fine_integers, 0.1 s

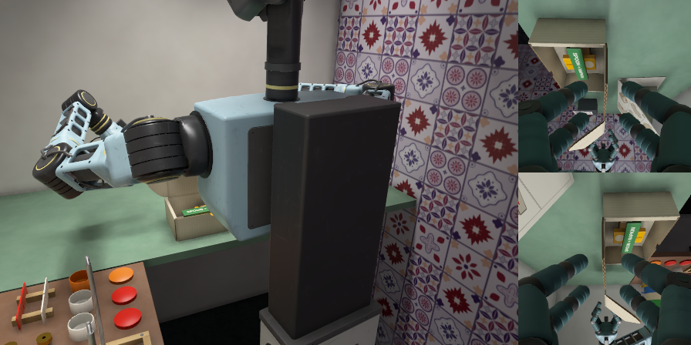R 529 -195 221, 6 64 -77, -99 11 1, 31, tips 19 -24 131, 19 24 131, -19 24 131, -19 -24 131. L 567 161 223, -7 -64 -77, 99 -10 -1, 32, tips 19 24 131, 19 -24 131, -19 -24 131, -19 24 131. Base. Camera -526 389 607, 80 -47 -37, -50 -86 1
52854,-19513,22091,-16994,19112,6321,3122,1855,-2353,13074,1857,2390,13101,-1857,2395,13093,-1857,-2409,13092,56714,16073,22293,19251,17368,-7039,3170,1879,2377,13108,1857,-2413,13065,-1857,-2428,13118,-1857,2365,13084,0,0,0

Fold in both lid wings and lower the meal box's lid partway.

52856,-19256,21722,-16992,19115,6337,2512,1855,-1952,13074,1857,1890,13101,-1857,1895,13093,-1857,-1909,13092,56695,15773,21931,19254,17370,-7040,2554,1879,1877,13108,1857,-2013,13065,-1857,-1928,13117,-1857,1965,13084,5,-14,-3
